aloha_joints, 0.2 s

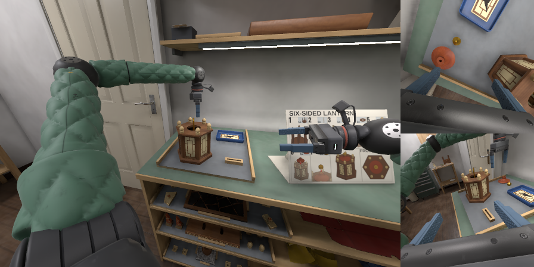R joints 85 35 -73 117 -45 39 -43, 583 148 217, -30 92 -26, 95 31 0, 110. L joints -16 116 18 97 115 -87 -30, 674 639 183, 0 -1 -100, -69 -73 1, 110. Torso joints 458. Base. Camera 125 69 419, 64 64 -43, 71 -71 0
[-0.281, 2.020, 0.320, 1.687, 2.004, -1.525, -0.515, 1.00, 1.488, 0.602, -1.277, 2.041, -0.780, 0.678, -0.746, 1.00, 0.458, 0.000, 0.000, 0.000]

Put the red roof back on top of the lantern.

[-0.359, 2.016, 0.321, 1.611, 1.983, -1.480, -0.582, 1.00, 1.488, 0.602, -1.276, 2.041, -0.780, 0.678, -0.746, 1.00, 0.457, 0.000, 0.000, 0.000]
